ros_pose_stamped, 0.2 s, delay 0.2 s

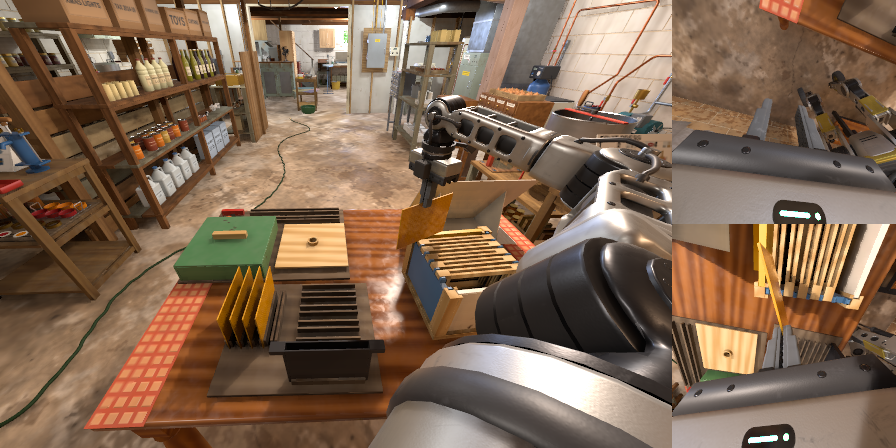R 313 -608 330, -1 -3 -100, -95 33 0, 2. L 410 191 329, 0 0 -100, -63 -77 0, 34. Base. Head -46 36. Camera 101 -63 645, 57 -58 -58, -72 -70 0
right_pose: {position: {x: 0.3135, y: -0.6082, z: 0.3303}, orientation: {x: 0.581, y: -0.814, z: 0.009, w: 0.013}}
right_gripper: {position: 0.0018}
left_pose: {position: {x: 0.4100, y: 0.1905, z: 0.3289}, orientation: {x: 0.942, y: -0.336, z: 0.001, w: 0.001}}
left_gripper: {position: 0.0337}
base: {forward: 0.0000, left: 0.0000, turn_left: 0.000}
head: {pan: -0.800, tilt: 0.620}

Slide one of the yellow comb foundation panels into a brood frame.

right_pose: {position: {x: 0.2694, y: -0.6941, z: 0.3267}, orientation: {x: 0.466, y: -0.885, z: 0.011, w: 0.021}}
right_gripper: {position: 0.0000}
left_pose: {position: {x: 0.4099, y: 0.1905, z: 0.3289}, orientation: {x: 0.942, y: -0.337, z: 0.001, w: 0.001}}
